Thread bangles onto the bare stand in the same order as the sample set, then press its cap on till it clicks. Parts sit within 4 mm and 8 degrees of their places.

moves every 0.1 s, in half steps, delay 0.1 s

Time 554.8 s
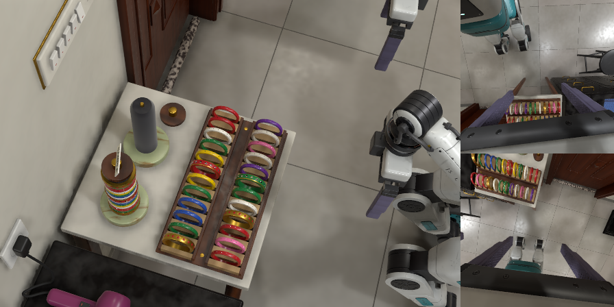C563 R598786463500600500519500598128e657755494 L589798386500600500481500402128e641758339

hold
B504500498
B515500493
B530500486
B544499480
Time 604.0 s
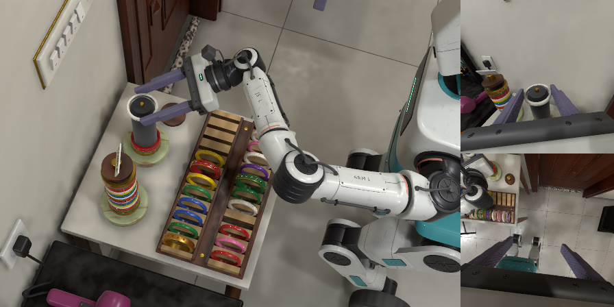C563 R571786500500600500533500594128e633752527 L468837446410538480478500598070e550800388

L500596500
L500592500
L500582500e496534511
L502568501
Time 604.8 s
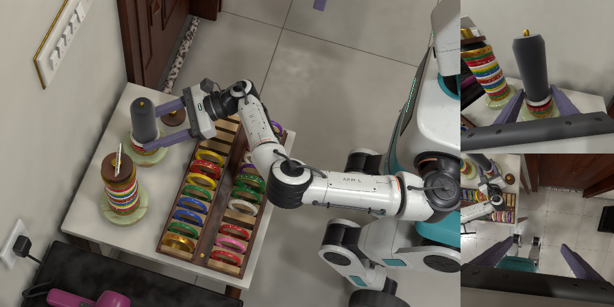C563 R571786500500600500533500594128e633752527 L468865446410538479478500598070e549814392

hold
hold
hold
hold
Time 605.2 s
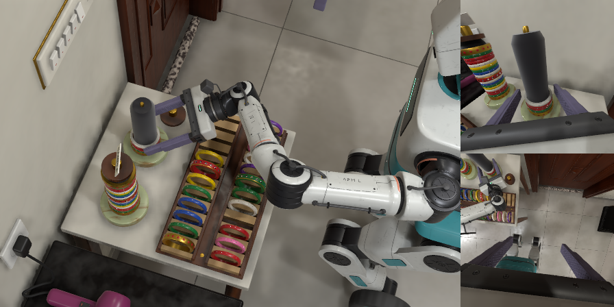C563 R571786500500600500533500594128e633752527 L468865446410538479478500598087e549814392

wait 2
L518492504505498493500
L535486508512496485500
L546478508518492479500
L552478504523486472500
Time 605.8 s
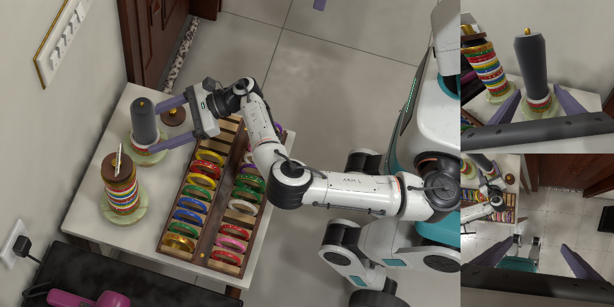C563 R571786500500600500533500594128e633752527 L473863447413545480476496597087e549811390

L553476494527482467500
L553474483530478464500
L551474471533474461500
L548476462534472459500
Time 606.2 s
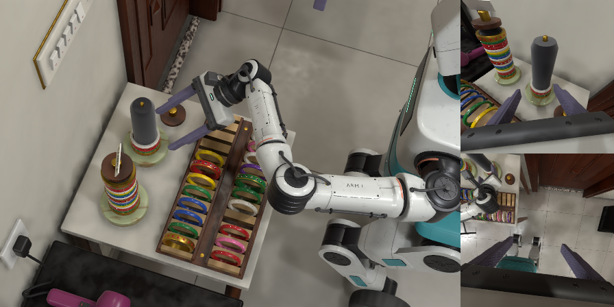C563 R571786500500600500533500594128e633752527 L484858445430569481460484590087e549807383

L542480454534470459500
L538486448534468459500e508494448
L535496445534468459500e509502446
L530504445536468460500e513508441
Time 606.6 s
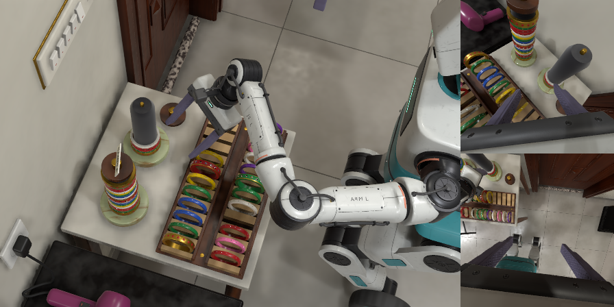C563 R571786500500600500533500594128e633752527 L493854435458590490435478573087e551806372

L530512447536468460500e511520445
L528516451536468460500e513524445
L527522454534470459500
L522524461533472461500
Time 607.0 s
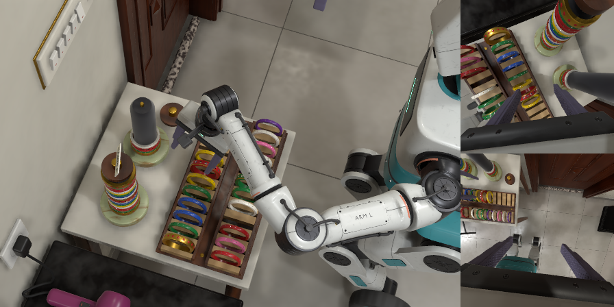C563 R571786500500600500533500594128e633752527 L500857423487599509414484549087e554811359

L518520473529476468500
L514516479522480474500
L509510488515488482500
L505506493510492489500
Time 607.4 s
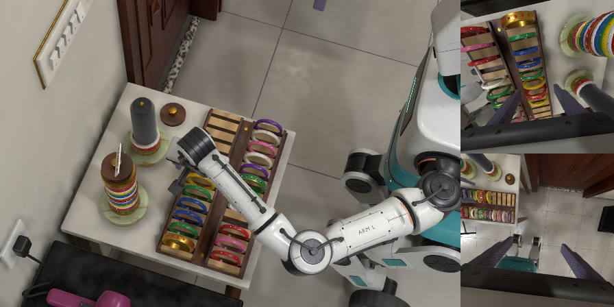C563 R571786500500600500533500594128e633752527 L504861418507596528405497532087e556816354

L503504497506496494500
hold
L500500500501500498500
hold
